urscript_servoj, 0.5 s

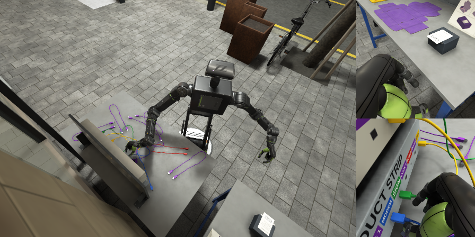R joints 23 42 -14 89 -5 -98 141, 501 -547 86, 58 -32 -75, -56 -82 -8, 18, tips 15 24 124, 15 70 125, 7 43 74, -10 40 66, -22 39 59. L joints -20 44 43 122 56 -71 51, 395 455 179, 39 -45 -80, -74 -67 1, 18, tips 15 -24 124, 15 -70 125, 6 -44 74, -9 -40 66, -21 -39 59. Torso joints 460. Base. Camera 947 -178 1310, -57 -3 -82, -16 98 8
servoj([0.3928, 0.7364, -0.2517, 1.5532, -0.0903, -1.7122, 2.4608]) # right
rq_move(207) # right
set_thumb([0.015, 0.024, 0.124]) # right
set_index([0.015, 0.070, 0.125]) # right
set_middle([0.007, 0.043, 0.074]) # right
set_ring([-0.010, 0.040, 0.066]) # right
set_little([-0.022, 0.039, 0.059]) # right
servoj([-0.3558, 0.7616, 0.7496, 2.1284, 0.9787, -1.2463, 0.8946]) # left
rq_move(207) # left
set_thumb([0.015, -0.024, 0.124]) # left
set_index([0.015, -0.070, 0.125]) # left
set_middle([0.006, -0.044, 0.074]) # left
set_ring([-0.009, -0.040, 0.066]) # left
set_little([-0.021, -0.039, 0.059]) # left
set_torso([0.460])
set_base([0.000, 0.000, 0.0000])

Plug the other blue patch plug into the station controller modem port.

servoj([0.1872, 0.8794, -0.1592, 1.8115, 0.0568, -1.5992, 2.3320]) # right
rq_move(208) # right
set_thumb([0.014, 0.024, 0.124]) # right
set_middle([0.006, 0.043, 0.074]) # right
set_little([-0.022, 0.040, 0.059]) # right
servoj([-0.3552, 0.7620, 0.7486, 2.1276, 0.9783, -1.2458, 0.8945]) # left
set_index([0.015, -0.071, 0.125]) # left
set_ring([-0.010, -0.040, 0.065]) # left
set_little([-0.021, -0.040, 0.059]) # left
